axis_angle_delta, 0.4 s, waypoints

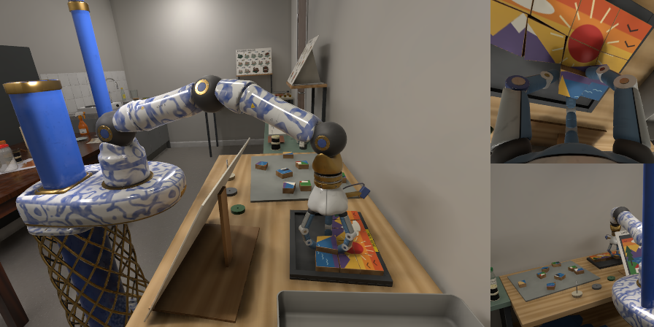R 660 -228 42, 3 -5 -100, -28 -96 4, 49, tips 0 -30 145, 30 15 146, -30 14 146. Base. Camera 525 -754 448, -9 93 -35, 100 7 -6

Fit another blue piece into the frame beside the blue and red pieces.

position: -0.3 0.3 -0.8; rotation: -0.53 -0.85 0.05 10.3; gripper: 3.4; thumb: 0.0 0.0 0.0; index: -0.6 0.0 -0.1; middle: 0.6 -0.1 -0.1
base: 0.0 0.0 0.0
